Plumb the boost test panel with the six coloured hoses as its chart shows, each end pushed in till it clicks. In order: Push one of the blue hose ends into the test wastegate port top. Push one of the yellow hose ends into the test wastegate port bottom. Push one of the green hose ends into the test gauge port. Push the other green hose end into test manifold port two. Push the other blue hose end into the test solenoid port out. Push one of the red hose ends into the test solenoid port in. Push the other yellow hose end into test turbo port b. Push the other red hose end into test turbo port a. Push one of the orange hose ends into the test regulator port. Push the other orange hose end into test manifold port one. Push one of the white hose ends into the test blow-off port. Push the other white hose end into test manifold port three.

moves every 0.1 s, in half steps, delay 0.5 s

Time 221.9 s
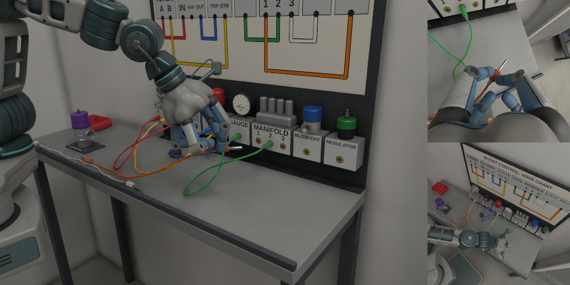C521 R501568425549587504482515403027t500475662i503500652m500520624r479500624e400489436

R590506480492466499500
R587520484490466500500
R582532491490466500500e595550463
R576546503492466499500e588554468
R569556510492466499500e579556476
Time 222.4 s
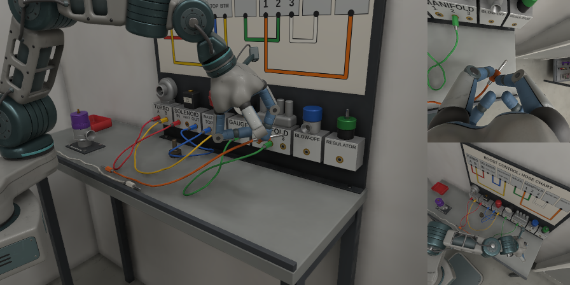C521 R524561418545588512514506401027t500475662i503500652m500520624r479500624e423494428

R560558520492464499500
R551554525490464500500
R541544527490468500500
R531532527492472499500
R520520519496482499500
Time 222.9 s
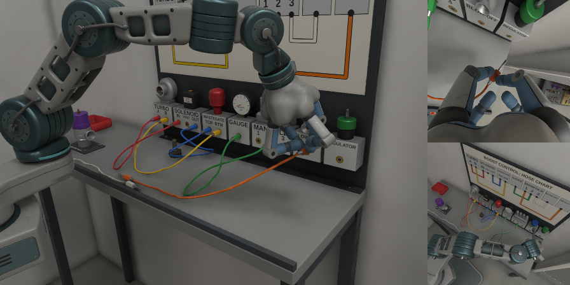C521 R545570416539590517545498411027t500475662i503500652m500520624r479500624e449506418

R512512510498492498500
R505504505
R501500504
R500500500502500500500
hold
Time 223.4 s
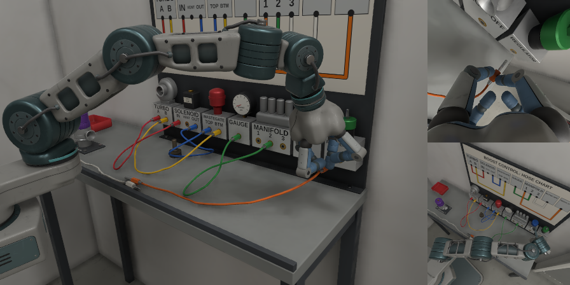C521 R557582423533592520569491428027t500475662i503500652m500520624r479500624e465518416

hold
hold
R503498504495498495500
R505496507492496487500
R506494513486494478500
